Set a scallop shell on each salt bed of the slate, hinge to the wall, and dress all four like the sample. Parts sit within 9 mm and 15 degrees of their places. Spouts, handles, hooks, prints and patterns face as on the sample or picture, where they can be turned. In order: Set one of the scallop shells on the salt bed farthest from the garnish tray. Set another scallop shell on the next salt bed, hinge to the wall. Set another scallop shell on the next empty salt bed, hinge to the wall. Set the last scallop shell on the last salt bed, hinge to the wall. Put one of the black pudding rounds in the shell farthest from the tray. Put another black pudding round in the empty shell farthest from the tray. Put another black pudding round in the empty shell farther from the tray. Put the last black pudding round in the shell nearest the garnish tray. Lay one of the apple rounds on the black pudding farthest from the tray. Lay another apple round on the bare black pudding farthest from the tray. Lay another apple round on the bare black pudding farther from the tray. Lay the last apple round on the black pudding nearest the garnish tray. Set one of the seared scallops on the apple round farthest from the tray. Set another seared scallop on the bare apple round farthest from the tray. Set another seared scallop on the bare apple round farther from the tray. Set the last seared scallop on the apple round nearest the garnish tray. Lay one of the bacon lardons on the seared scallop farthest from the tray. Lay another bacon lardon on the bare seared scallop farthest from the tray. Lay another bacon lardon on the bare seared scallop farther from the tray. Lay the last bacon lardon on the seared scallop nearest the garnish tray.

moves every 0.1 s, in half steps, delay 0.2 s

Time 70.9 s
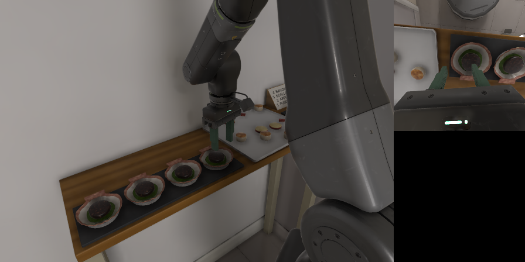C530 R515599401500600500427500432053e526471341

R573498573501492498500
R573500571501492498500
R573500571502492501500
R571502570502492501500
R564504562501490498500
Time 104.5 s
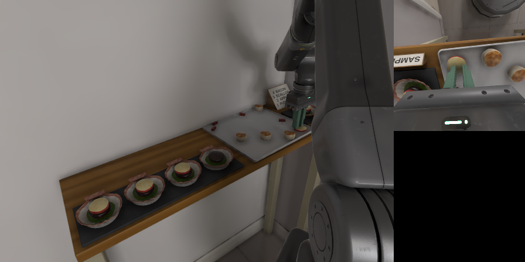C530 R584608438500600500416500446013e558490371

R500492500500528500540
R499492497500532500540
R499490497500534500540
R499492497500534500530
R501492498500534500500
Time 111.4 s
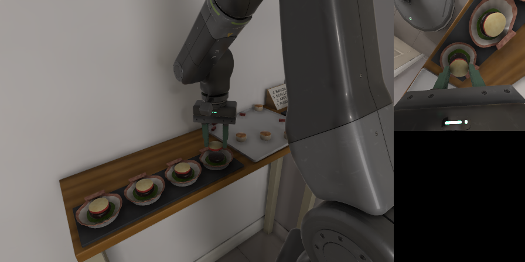C530 R508597395500600500402500522041e524469335

R501524498
R501528498
R501524498
R501516498
R501508498500500500513
hold
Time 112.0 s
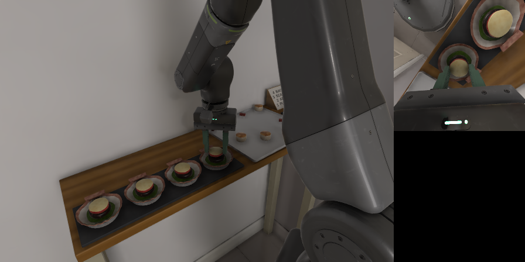C530 R508603395500600500402500522041e522471339

R501500498
hold
R501498498
R501486498
R504474501
R519472519
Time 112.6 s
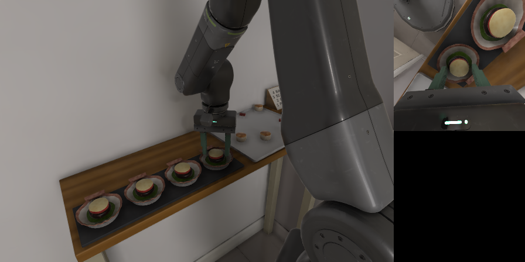C530 R508604395500600500402500522054e522471340

R532476538500498500494
R536486544500490500500
R533494541500482500500
R530496537501474498500
R530498535501470498500
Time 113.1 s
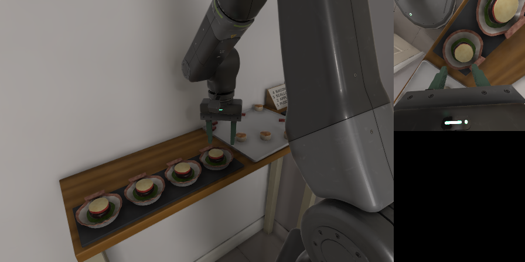C530 R513598401499600500402500518054e526471341

R530498535502468501500
R530500535502468501500
R530500535500468500500
R530502535500468500500
R530502535500468500500
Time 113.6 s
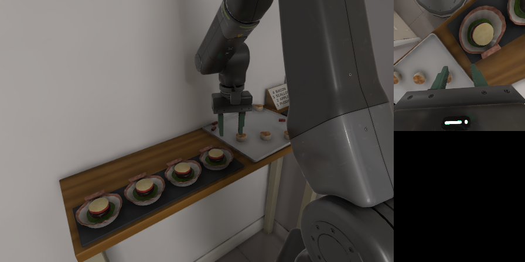C530 R522598412500600500400500491048e529473347

R528504535501468498500
R526506530501468498500
R520508522502468501500
R513510513502472501500
R504508506500478500500
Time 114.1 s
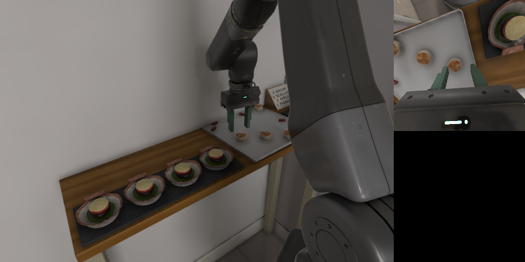C530 R530599422500600499408500461048e531477354

R502504501500488500500
hold
hold
hold
R499514497
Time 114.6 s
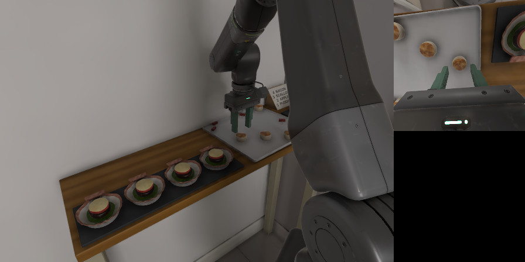C530 R531601424500600500416500446048e532479357

R499530497
R499534497
R501530496
R501522496
R501512498
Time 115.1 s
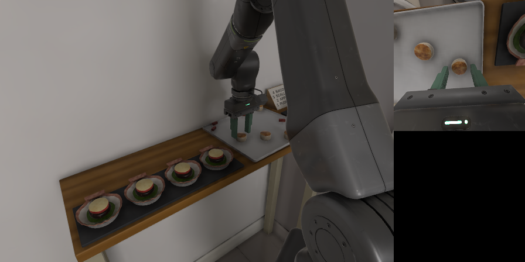C530 R531607424500600500416500446048e531481360

hold
hold
R499498497500500500487
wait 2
R501498496
hold
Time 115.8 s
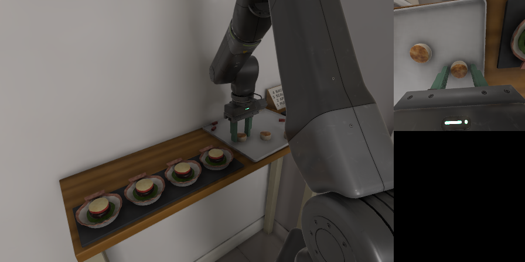C530 R531610424500600499416500446048e531483362

hold
R501496498
R501486498
R499472497
R496450494
R487436487
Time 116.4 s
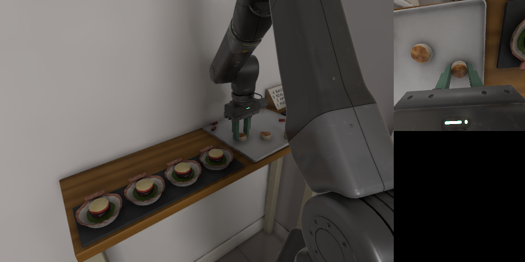C530 R531609424500600499416500446035e531482361

R468434470
R448440455
R432458444
R424478437
R421490433
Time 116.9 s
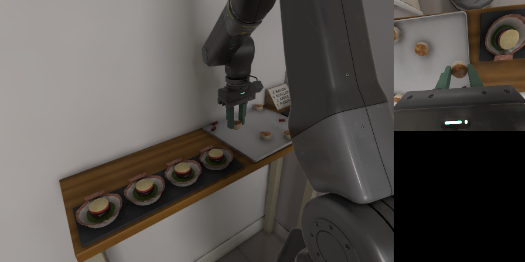C530 R524594419500600500416500446035e530474349

R421496433
R421498433
R420498435
R422498436
R423500434
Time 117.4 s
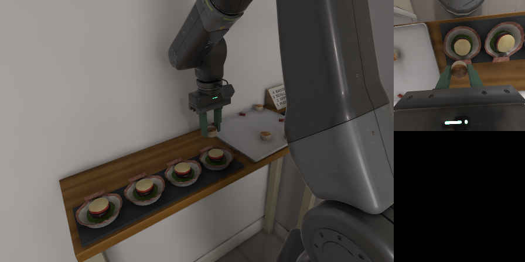C530 R503591401500600500416500446035e523469336

R421500433
R420498435
R422498436
R423498434
R423500434
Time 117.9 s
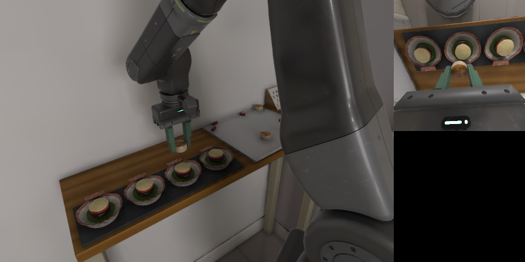C530 R481591384500600500416500446035e516468327

R422500436
R422498436
R422498436
R422500436
R424502437
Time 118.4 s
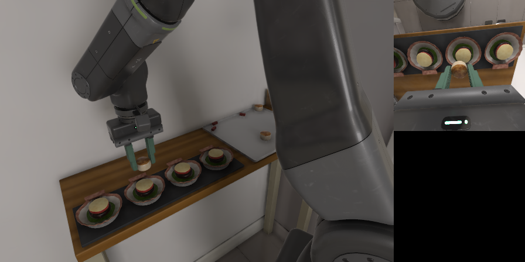C530 R459591366500600500416500446035e508469319

R432504444
R446508454
R465510471
R480510483
R494506492
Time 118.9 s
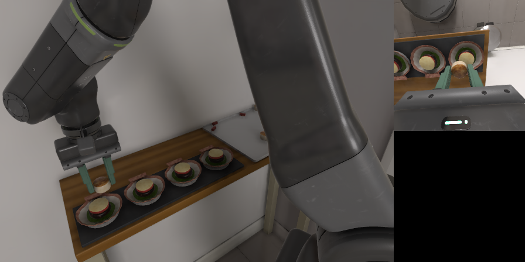C530 R440592351500600500416500446035e498472313

hold
hold
R502498501
hold
hold
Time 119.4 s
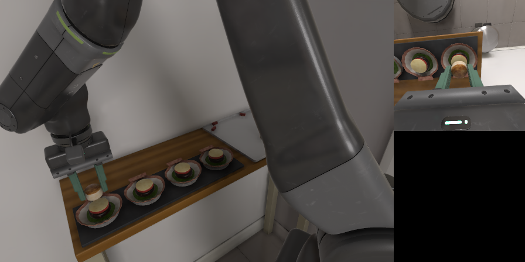C530 R437594349500600500416500446035e496473313

hold
R504498501
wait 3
R502512501
R502526501
R503528499
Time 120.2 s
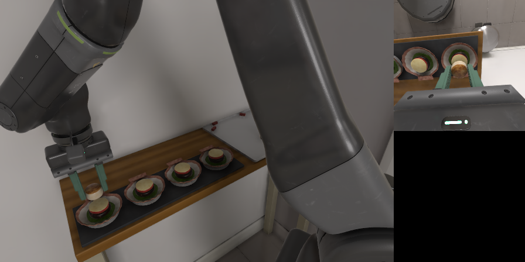C530 R437594349500600500416500446035e496473313

R503522499
R503516499
R502510501500500500512
hold
hold
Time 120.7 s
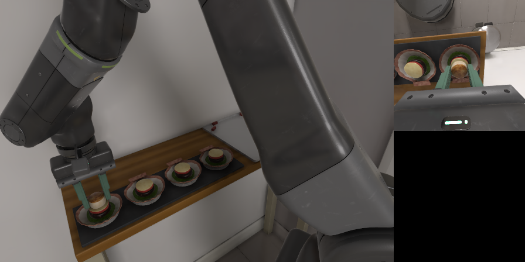C530 R437601349500600499416500446035e492476314

R503498499
hold
hold
R502496501
R503486499
R506474502
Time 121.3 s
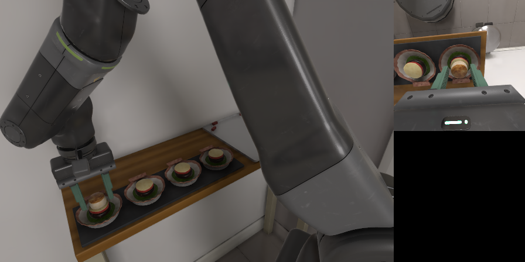C530 R437601349500600499416500446047e492476314

R523466512
R544466527
R566474543
R581486553
R587494555
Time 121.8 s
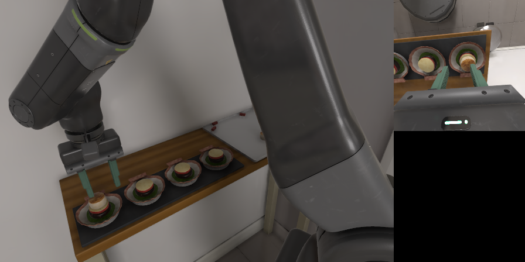C530 R444594353500600500416499446047e498472314

R587496555
R587498555
R588500557
R588500557
R587498555
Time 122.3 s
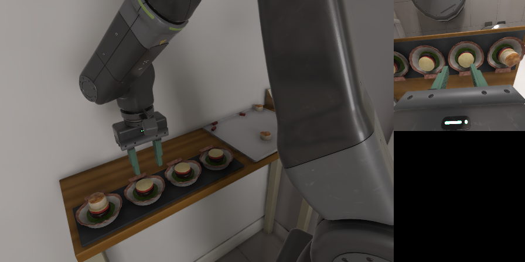C530 R467593368499600499416499446047e510468320

R587498555
R587500557
R587500557
R587500557
R587498555
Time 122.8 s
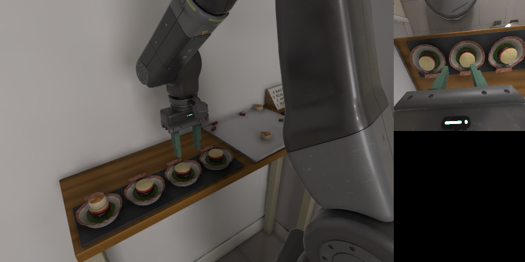C530 R491593384499600499416499446047e519467327

R585498554
R585500554
R585500556
R587498557
R587498555
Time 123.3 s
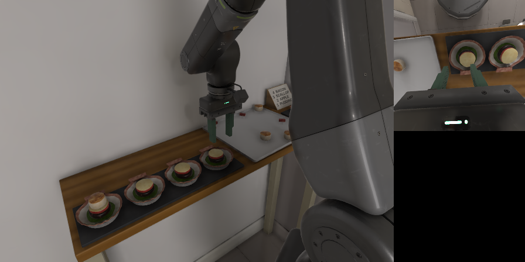C530 R514593400499600499416499446047e527468335

R585500554
R585500554
R585504556
R581512553
R568522542
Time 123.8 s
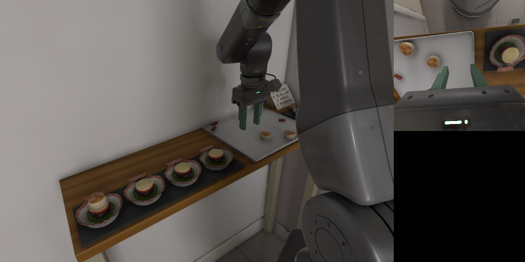C530 R538593415499600499416499446047e536471346

R551530532
R530530518
R513524506
R502512501
hold
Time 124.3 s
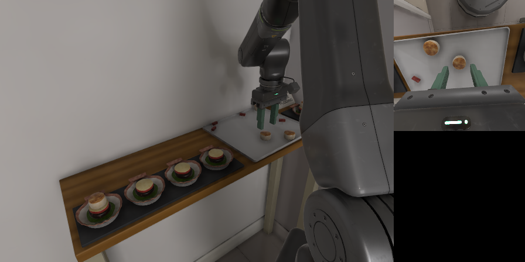C530 R552600425500600499416499446047e542478357

hold
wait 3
R497498495
hold
hold
hold
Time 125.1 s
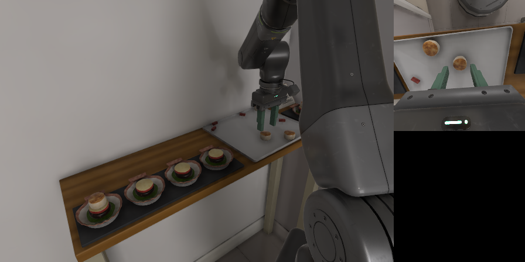C530 R552601425500600499416500446047e542479358

R501514498
R501530498
R499536497
R499530497
R499522497
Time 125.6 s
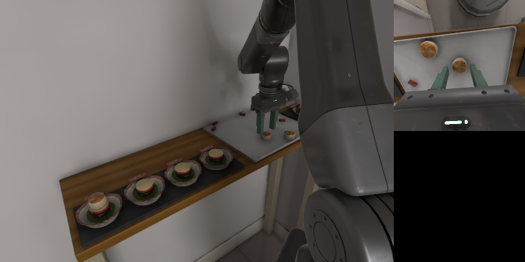C530 R552606425500600499416500446047e542480360

R501512498
R501504498
hold
hold
R501498498502500501488
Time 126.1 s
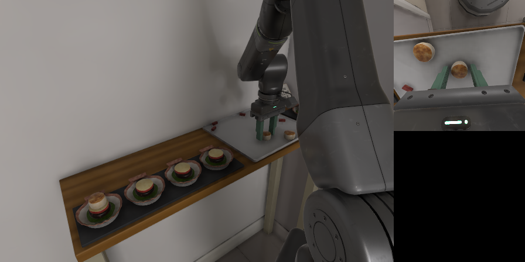C530 R552610425500600499416500446047e541482364

hold
R499498497500500500500
hold
hold
hold
R501492498
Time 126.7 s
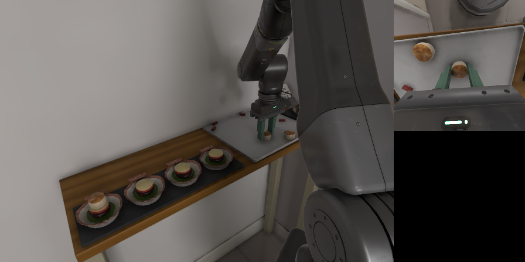C530 R552610425500600500416500446036e541482363

R501480498
R497462497
R492442493
R477432482
R455434466
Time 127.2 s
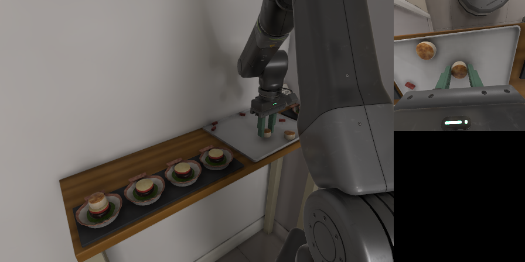C530 R552606425500600500416500446035e542480361

R434450452
R421470446
R418484443
R416494442
R414498442
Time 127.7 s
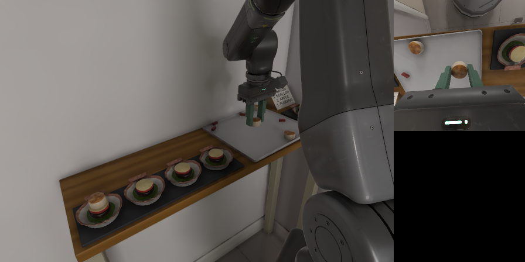C530 R538592415500600500416500446035e537471346

R415500440
R417498440
R416498442
R414498442
R415500440
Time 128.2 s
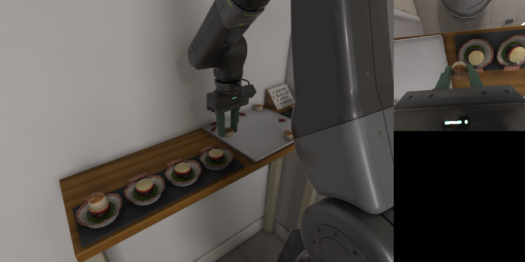C530 R515591400500600500416500446035e529468335

R416498442
R416498442
R416498442
R416500442
R416500442
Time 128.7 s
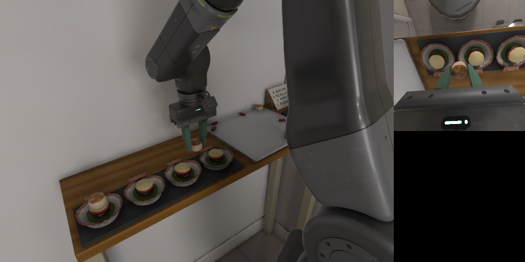C530 R491591384500600500416500446035e521466326

R416500442
R423502447
R433506454
R450510466
R471512480
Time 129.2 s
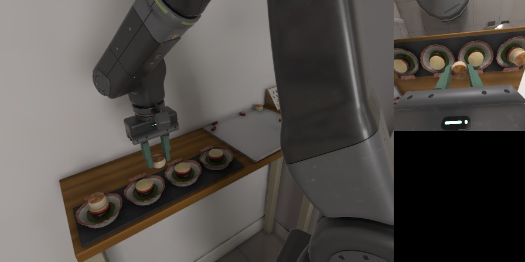C530 R469591369500600500416500446035e512467320

R487510489
hold
R501500498
hold
hold
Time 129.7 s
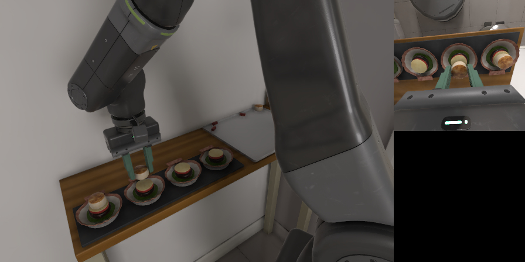C530 R461594363500600500416500446035e507469319

hold
R502498501
R504498501
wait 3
R502512501
R502526501
R501528498
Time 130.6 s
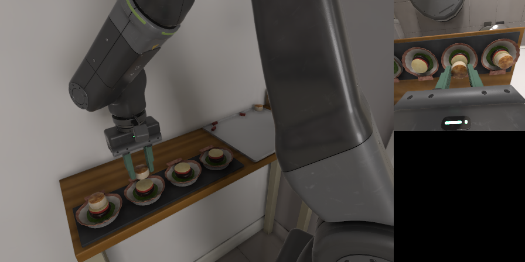C530 R461594364500600500416500446035e508469319

R501524498
R503516499
R503508499500500500511
hold
hold
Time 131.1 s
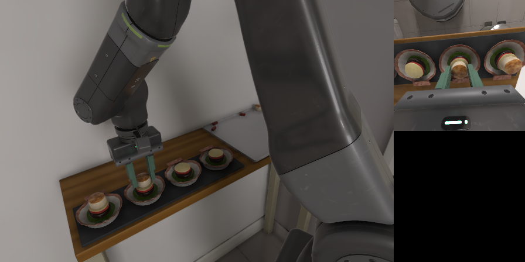C530 R461601364500600500416500446035e503471321

hold
hold
R503488499
R506474502
R523466512
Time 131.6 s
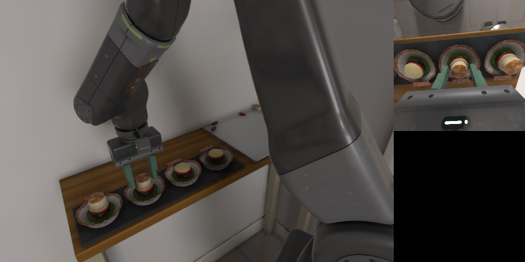C530 R461601364500600500416500446046e503471321

R545466522500500500503
R569476534
R585486543
R592492548
R592496548
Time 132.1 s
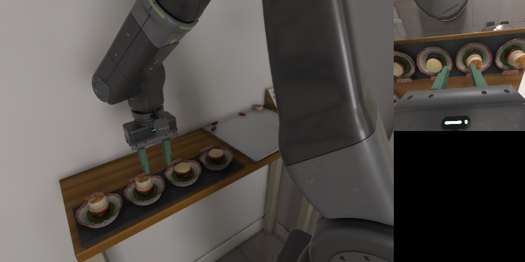C530 R472593370500600500416499446047e512468321

R592498548
R592500548
R592500548
R592500548
R592500548
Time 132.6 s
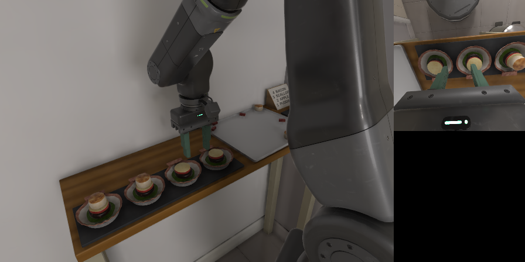C530 R495593382499600499416499446049e522466326

R592500548
R591498550
R591498550
R592500548
R590500547
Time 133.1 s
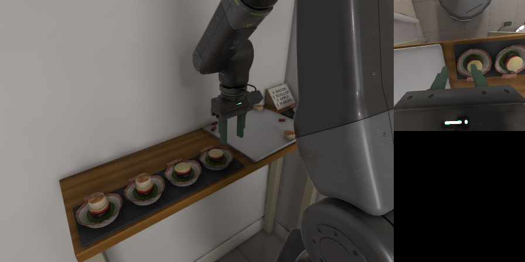C530 R522593397499600499416499446049e531467333

R590500547
R590498547
R590498547
R590500547
R590506547
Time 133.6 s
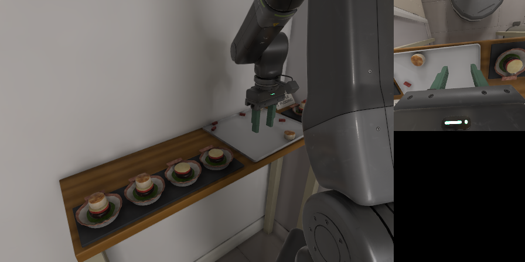C530 R547593410499600499416499446049e540470343

R586512546
R572522537
R554530527
R531530515
R513524506
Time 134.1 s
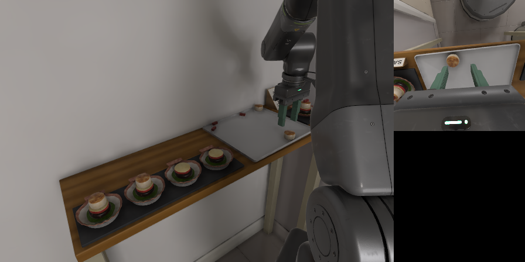C530 R569597422499600499416499446049e550476355

R502512501
hold
hold
hold
hold
R497498497
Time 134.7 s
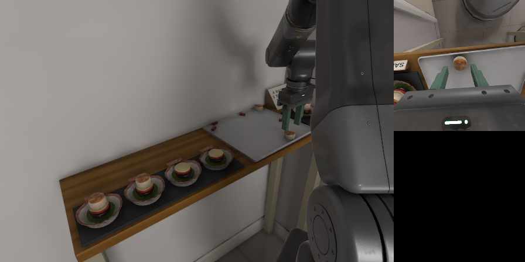C530 R572601424500600500416500446049e552479359

hold
hold
R499500497
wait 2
R499514497
R499530497
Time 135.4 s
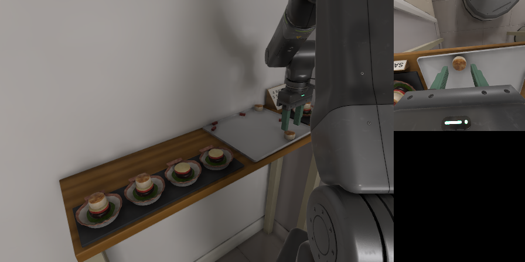C530 R572601424500600500416500446049e552479359

R501534498
R501530498
R499522497
R499512497
hold
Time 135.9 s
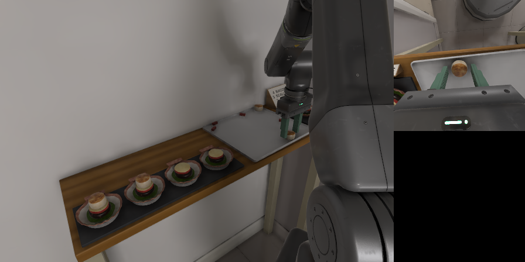C530 R572609424500600500416500446049e552482363

R501500498
R501500498500500500485
hold
hold
hold
hold
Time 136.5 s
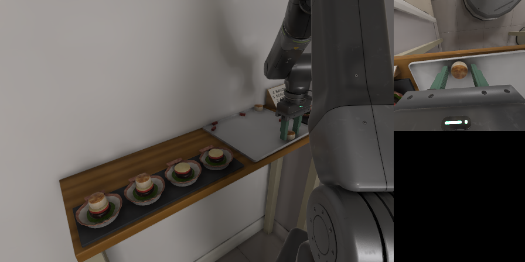C530 R572610424500600499416500446049e552483364

hold
R498496499
R498484499
R499470497
R496452494
R486436491
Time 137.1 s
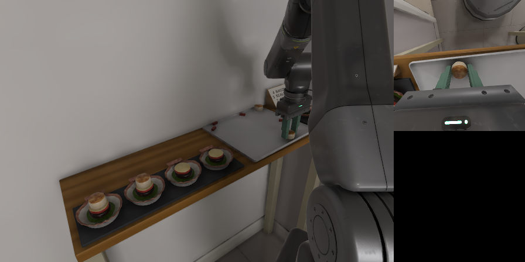C530 R572609424500600499416500446035e552482364

R463432479
R437440466
R422460457
R414478454
R410490453
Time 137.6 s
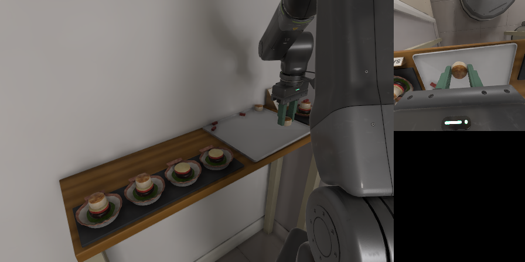C530 R564594420500600500416500446035e548474352

R408496452
R408500452
R408500452
R409498450
R409498450
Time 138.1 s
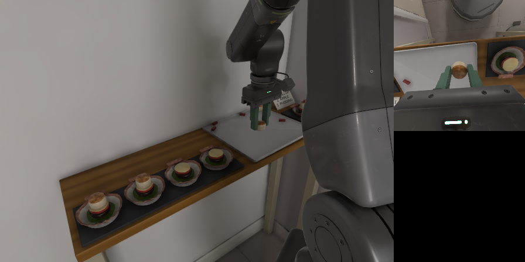C530 R539591407500600500416500446035e538468340

R409498450
R408498452
R410498453
R410500453
R409502450
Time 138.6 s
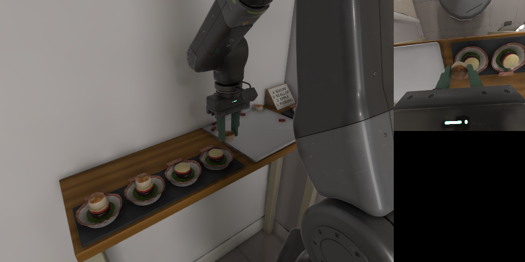C530 R514591394500600500416500446035e529466331

R411502451
R423504459
R437508468
R457512477
R475512485
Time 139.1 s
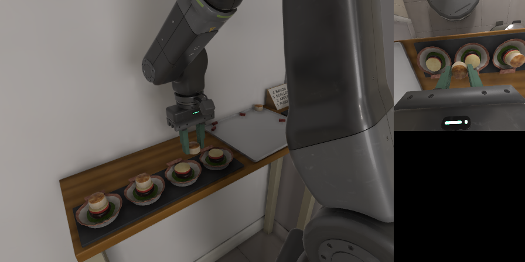C530 R491591382501600500416500446035e521466325

hold
hold
hold
R501500498
R501502498
